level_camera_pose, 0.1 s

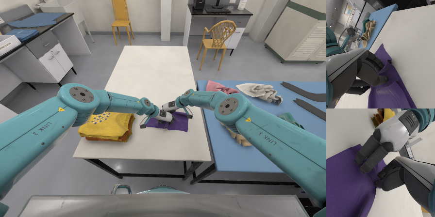R 33 632 462, -1 96 29, -100 -3 3, 0, tips 16 36 124, 21 50 125, 5 46 125. L 19 632 388, 6 97 24, -100 5 4, 28, tips 14 -25 124, 21 -68 125, 4 -68 125. Base. Head 0 52. Camera 1448, 0 79 62, 100 0 0
R508658365499596529400497503000t500500500i500500500m500500500 L505658347506597524400505504028t500500500i500500500m500500500 B500500500 E500500

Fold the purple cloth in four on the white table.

R508659365499596529400498503000t503533484i498478488m500489493 L505659347507597524400506504024t501497500i500503500m500503500
